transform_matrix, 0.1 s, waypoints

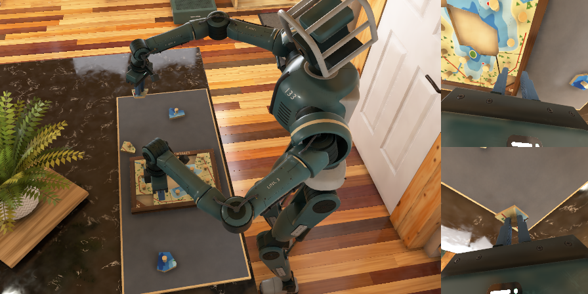R 645 -266 80, 13 -7 -99, 49 87 0, 13. L 520 223 75, 0 0 -100, -15 99 0, 27. Base. Camera 363 1033 1236, -2 -66 -75, -100 1 2
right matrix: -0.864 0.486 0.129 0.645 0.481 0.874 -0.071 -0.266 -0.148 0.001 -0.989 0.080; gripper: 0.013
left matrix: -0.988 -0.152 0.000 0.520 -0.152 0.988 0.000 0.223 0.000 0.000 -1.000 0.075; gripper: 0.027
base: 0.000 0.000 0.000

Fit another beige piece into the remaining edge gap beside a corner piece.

right matrix: -0.867 0.484 0.120 0.630 0.479 0.875 -0.072 -0.243 -0.140 -0.005 -0.990 0.083; gripper: 0.000
left matrix: -0.966 -0.257 0.000 0.518 -0.257 0.966 -0.001 0.237 0.000 -0.001 -1.000 0.077
